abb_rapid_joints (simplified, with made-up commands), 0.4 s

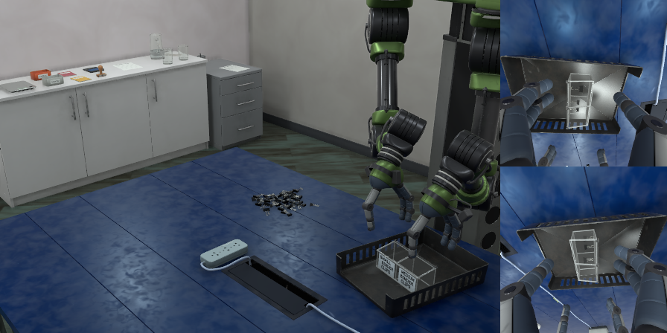R joints -59 27 96 -28 -89 -127, 416 267 131, 1 20 -98, -100 -4 -1, 89, tips 0 -54 145, 12 53 146, -12 53 147. L joints 38 1 133 24 -97 155, 411 417 132, 4 -1 -100, 100 4 4, 90, tips 0 54 145, 12 -53 147, -12 -53 147. Torso joints 445. Camera 1260 1281 817, -38 -84 -39, -91 42 -2
T_ROB_R: MoveAbsJ [-59.1,26.7,95.9,-27.6,-89.4,-127.0], v10, fine, tool0;
T_ROB_R: g_MoveTo 89.4;
T_ROB_R: Set_thumb [0.0,-53.7,145.2];
T_ROB_R: Set_index [11.5,52.8,146.4];
T_ROB_R: Set_middle [-11.5,52.7,146.6];
T_ROB_L: MoveAbsJ [37.9,1.1,133.1,24.0,-97.3,155.5], v10, fine, tool0;
T_ROB_L: g_MoveTo 89.7;
T_ROB_L: Set_thumb [0.0,54.0,145.4];
T_ROB_L: Set_index [11.5,-53.0,146.7];
T_ROB_L: Set_middle [-11.5,-52.5,146.7];
Set_torso [445.4];

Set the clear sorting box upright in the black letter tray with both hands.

T_ROB_R: MoveAbsJ [-58.1,26.6,100.7,-27.1,-93.4,-130.0], v80, fine, tool0;
T_ROB_R: g_MoveTo 89.8;
T_ROB_R: Set_thumb [0.0,-54.1,145.2];
T_ROB_R: Set_index [11.5,53.2,146.4];
T_ROB_R: Set_middle [-11.5,52.6,146.4];
T_ROB_L: MoveAbsJ [40.4,5.4,133.4,25.8,-102.3,155.8], v80, fine, tool0;
T_ROB_L: g_MoveTo 90.6;
T_ROB_L: Set_thumb [0.0,54.4,145.3];
T_ROB_L: Set_index [11.5,-53.1,146.7];
T_ROB_L: Set_middle [-11.5,-53.7,146.7];
